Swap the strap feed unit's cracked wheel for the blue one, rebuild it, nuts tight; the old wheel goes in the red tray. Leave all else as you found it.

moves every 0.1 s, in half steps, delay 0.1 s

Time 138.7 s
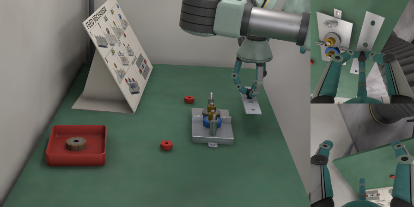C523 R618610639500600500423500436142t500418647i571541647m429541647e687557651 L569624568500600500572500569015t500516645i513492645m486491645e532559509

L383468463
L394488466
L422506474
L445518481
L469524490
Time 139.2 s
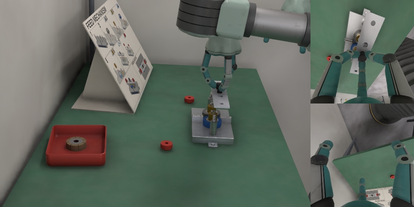C523 R618610639500600500423500436142t500418647i571541647m429541647e687557651 L549622563500600500572500569015t500516645i513493645m487491645e530557495

L486522496
L499516497
L503506499
L503500499
hold
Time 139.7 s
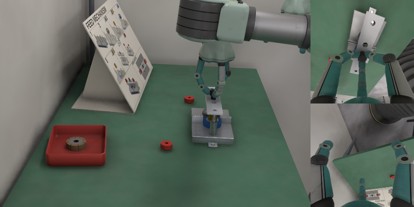C523 R618610639500600500423500436142t500418647i571541647m429541647e687557651 L547625562500600500572500569015t500516645i513493645m487491645e530559494

hold
L503496499500498500500
hold
L504498502
L504502502
L503506504
L504510502
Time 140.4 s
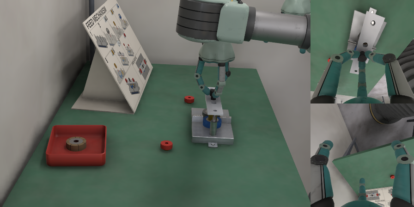C523 R618610639500600500423500436142t500418647i571541647m429541647e687557651 L547626563500600500571500570015t500516645i513493645m487491645e530559495

L503512499
L503512499
L503512499
L503512499
L503512499
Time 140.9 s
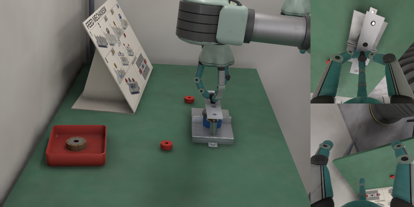C523 R618610639500600500423500436142t500418647i571541647m429541647e687557651 L547629563500600500571500570015t500516645i513493645m487491645e530561495

L503512499
L503510499
L503506499
L503502499
hold
